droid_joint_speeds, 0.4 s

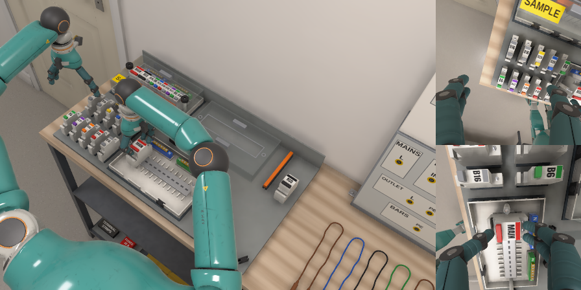R joints 140 13 -90 55 114 -86 86, 510 164 91, 2 0 -100, 96 -28 2, 48, tips 0 -32 145, 12 32 147, -12 32 147. L joints 133 81 -87 70 -75 104 -72, 576 401 188, 0 0 -100, 0 -100 0, 126, tips 0 75 145, 12 -74 147, -12 -74 147. Torso joints 352. Base. Camera -137 -274 1126, 57 17 -80, 35 -93 6

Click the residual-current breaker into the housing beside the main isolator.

[0.06, 0.58, 0.03, 0.57, 0.04, -0.06, 0.02, 0.48, 0.000, -0.010, 0.003, 0.000, 0.007, 0.000, 0.000, 0.006, 0.000, 0.01, 0.00, 0.00, 0.00, 0.00, 0.00, 0.00, 0.00, 0.000, 0.000, 0.000, 0.000, 0.000, 0.000, 0.000, 0.000, 0.000, -0.002, 0.000, 0.000, 0.000]
